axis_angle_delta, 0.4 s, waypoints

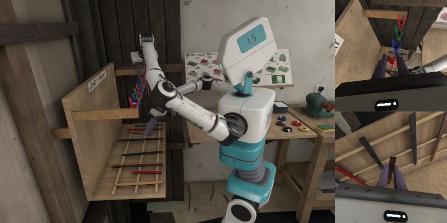R 568 148 1039, 38 38 -85, -14 93 35, 17. L 591 111 1388, 52 -42 -74, -61 -79 1, 29. Base. Camera -183 1013 1658, 52 -76 -39, -84 -55 -5

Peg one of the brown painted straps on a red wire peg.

right position: -0.3 -1.4 7.0; rotation: 0.60 0.39 -0.70 48.8; gripper: 0.0
left position: 0.2 0.2 -0.2; rotation: 1.00 0.02 0.05 0.7; gripper: 1.3
base: 0.0 0.0 0.0
